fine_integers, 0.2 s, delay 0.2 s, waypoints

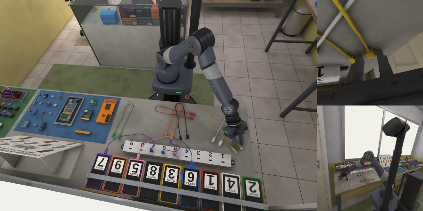R 536 434 16, 53 36 -77, -56 83 0, 28. Base. Camera 891 130 908, -52 -14 -84, -14 99 -8
53643,43376,1557,-7208,23564,2626,2764,0,0,0

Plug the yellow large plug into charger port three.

53676,43374,1552,-7042,23572,2629,0,1,-59,0
